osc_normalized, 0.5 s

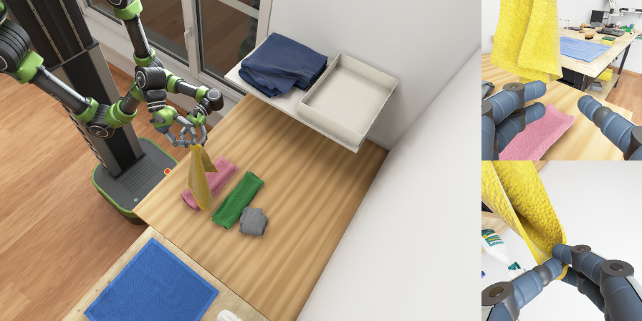R 632 -11 423, 94 10 -34, 12 80 58, 0, tips 0 -4 144, 12 0 146, -12 3 145. L 518 79 195, 59 -80 -15, -81 -59 0, 30, tips 0 24 146, 12 -23 146, -12 -22 147. Base. Camera 1077 -370 1241, -30 43 -85, 77 64 5

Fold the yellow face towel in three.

[-0.002, -0.006, -0.005, -0.146, 0.013, -0.002, 1.00, 0.000, 0.000, 0.000, 0.000, 0.000, 0.000, 0.000, 0.000, 0.000, 0.000, 0.000, 0.000, 0.000, 0.000, 0.000, 0.53, 0.000, 0.000, 0.000, 0.000, 0.000, 0.000, 0.000, 0.000, 0.000, 0.000, 0.000, 0.000]
